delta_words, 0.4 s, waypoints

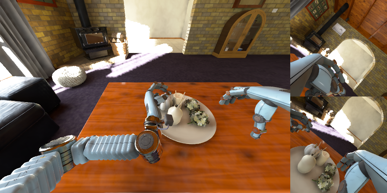R 301 243 207, 0 100 0, 0 0 100, 108, tips 16 23 126, 25 155 127, 7 155 127, -11 156 122, -28 156 103. L 95 252 352, 86 8 50, 49 16 -86, 12, tips 16 -75 126, 26 -103 127, 7 -103 127, -9 -63 71, -21 -61 63. Camera 526, 0 63 78, 100 0 0

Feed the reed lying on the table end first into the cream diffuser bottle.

done
